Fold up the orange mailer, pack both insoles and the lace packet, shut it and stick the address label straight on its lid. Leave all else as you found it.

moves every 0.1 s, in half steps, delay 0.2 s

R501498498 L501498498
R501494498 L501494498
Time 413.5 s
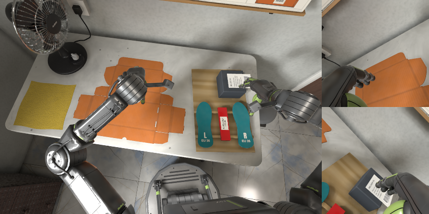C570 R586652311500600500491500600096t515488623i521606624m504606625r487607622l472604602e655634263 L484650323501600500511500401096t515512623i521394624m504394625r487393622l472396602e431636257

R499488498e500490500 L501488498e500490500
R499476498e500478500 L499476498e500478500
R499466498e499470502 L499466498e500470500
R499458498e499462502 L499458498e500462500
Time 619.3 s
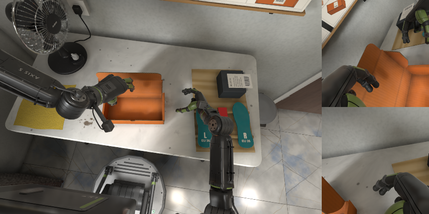C570 R528676316433571523543512589082t515498624i524595625m506596625r490541566l478539559e545651207 L467644314500597524429516432062t515492624i524414625m506414626r490460566l479460560e387557301

R522506479483530487500 L499462529505510503500
R522504481483530487500 L498466532503510505500
R520506480483530485500 L497468534499512504500
R520506480481530485500 L497472534497516503500
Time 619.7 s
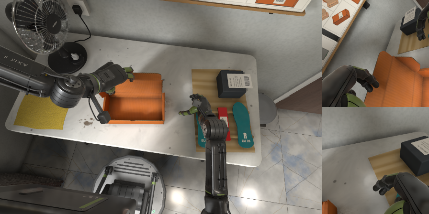C570 R534677312448581528565517574082t515498624i524595625m506596625r490541566l478539559e541653205 L468635320498596528423517438062t515492624i524414625m506414626r490460566l479460560e385550298

R520506480481530485500 L495478534497516503500e487484488
R520506480483530485500 L495482536495518503500e485494494
R522504481483530485500 L495486536493520502500e488498497
R521504483483530485500 L497492534491520504500e501496498
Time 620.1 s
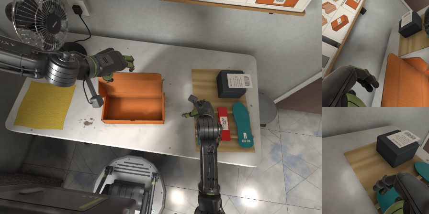C570 R540679307464589527582517554082t515498624i524595625m506596625r490541566l478539559e537656208 L468630328498596527416513447062t515492624i524414625m506414626r490460566l479460560e382546296

R521506483483530485500 L499500533491522504500e508502502
R519508482483528487500 L502506530489522503500e505520512
R519506482483528487500 L505514526489522503500e491552525
R519506484483528487500 L510526523487526503500e484588535
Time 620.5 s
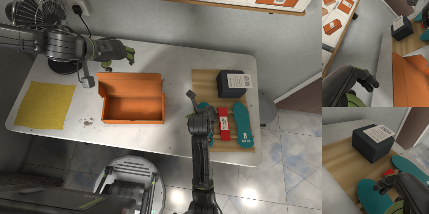C570 R545681303480595522594512532082t515498624i524595625m506596625r490541566l478539559e534657212 L467629336499598520408507461062t515492624i524414625m506414626r490460566l479460560e383547296

R521506485483528487500 L511540520482530504500
R521506483483530485500 L519556515481532503500
R521506483485528486500 L526564511481530503500
R513504489490518491500 L520544503487520501500
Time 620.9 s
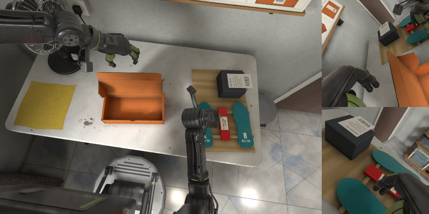C570 R551683300494599513599505510082t515498624i524595625m506596625r490541566l478539559e532658219 L470636341499600508402501479062t515492624i524414625m506414626r490460566l479460560e382568304

L507514498496508499500
R499496496
hold
hold
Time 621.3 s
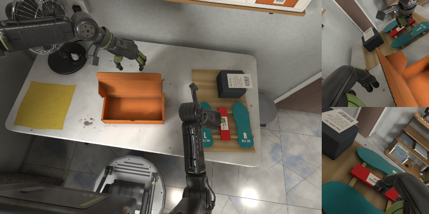C570 R553684298500600507600500498082t515498624i524595625m506596625r490541566l478539559e531658221 L474644342499600500400499491062t515492624i524414625m506414626r490460566l479460560e386577306

hold
hold
L501498498
hold
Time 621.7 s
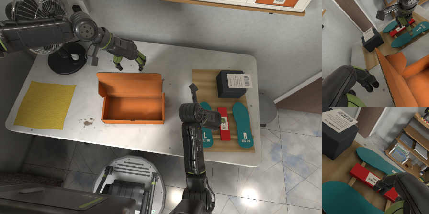C570 R553684298500600507600500498082t515498624i524595625m506596625r490541566l478539559e531658221 L473644342499600500400499491062t515492624i524414625m506414626r490460566l479460560e386577306

hold
hold
R501518498 L498498499
R502536499
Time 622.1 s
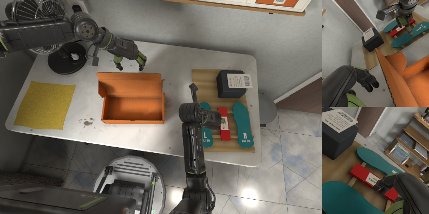C570 R553684298500600507600500498082t515498624i524595625m506596625r490541566l478539559e531658221 L473644342499600500400499491062t515492624i524414625m506414626r490460566l479460560e386577306

R502542499
R503538497
R502526499
R501516498
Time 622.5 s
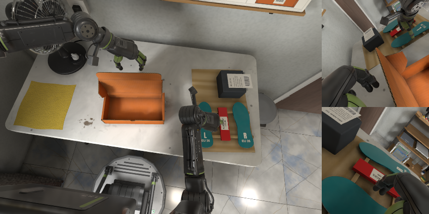C570 R554692298500600507600500498082t515498624i524595625m506596625r490541566l478539559e530658219 L473644342499600500400499491062t515492624i524414625m506414626r490460566l479460560e386577306

R499512498
R498510499
R498504499
hold
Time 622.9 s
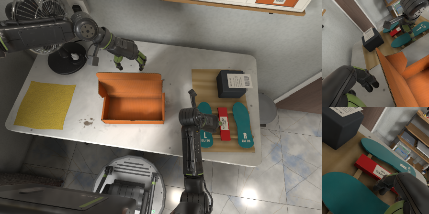C570 R555696298500600507600500499082t515498624i524595625m506596625r490541566l478539559e529659218 L473644342499600500400499491062t515492624i524414625m506414626r490460566l479460560e386577306

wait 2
Rt500507500i500493500m500494500
Rt500513500i500487500m500487500
Ri500487500
Rt500499500i499500500m500488500
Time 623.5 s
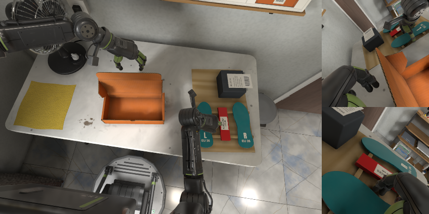C570 R555696298500600507600500499072t515503624i524590625m506590625r490541566l478539559e529659218 L473644342499600500400499491062t515492624i524414625m506414626r490460566l479460560e386577306

Rt500506500i499499500m500501500
Rt501512501i499497501m500500499r500500498l501500498
Rt501518500i500494500m500499499r500500497
Rt501514500l501501497
